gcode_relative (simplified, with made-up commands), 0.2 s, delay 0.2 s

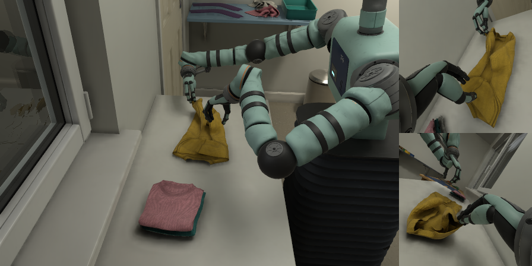R 573 -172 868, -23 56 -80, 17 83 53, 0, tips 11 38 105, 19 39 104, 2 40 106. L 468 47 922, 0 0 -100, -92 39 0, 31, tips 12 -18 104, 18 -61 105, 3 -61 105. Base. Camera 451 1002 1542, 7 -81 -58, -100 -9 1

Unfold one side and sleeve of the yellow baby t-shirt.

T1 G91 G1 X0.5 Y-0.1 Z-0.2 A0.0 B0.0 C0.0 S0.1
T2 G91 G1 X12.9 Y3.5 Z-6.1 A1.5 B4.3 C1.8 S25.6
T2 M100 (index) 0.5 1.1 0.0
